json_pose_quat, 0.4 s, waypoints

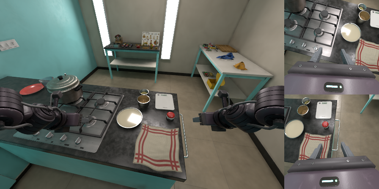R 452 -292 1161, 58 1 -82, 1 -100 -1, 62. L 447 287 1166, 58 1 -82, 1 -100 0, 62. Base. Head 0 39. Camera 141 -10 1571, 78 0 -63, 0 -100 -1
{"right": {"position": [0.452, -0.292, 1.161], "rotation": [0.006, -0.953, -0.002, -0.303], "gripper": 0.062}, "left": {"position": [0.447, 0.287, 1.166], "rotation": [0.002, -0.953, -0.003, -0.302], "gripper": 0.062}, "base": [0.000, 0.000, 0.000], "head": [0.000, 0.680]}

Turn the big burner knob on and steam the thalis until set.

{"right": {"position": [0.452, -0.284, 1.163], "rotation": [0.002, -0.953, -0.004, -0.303]}, "left": {"position": [0.446, 0.296, 1.164], "rotation": [-0.001, -0.953, -0.004, -0.302]}, "base": [-0.001, 0.057, -0.050]}
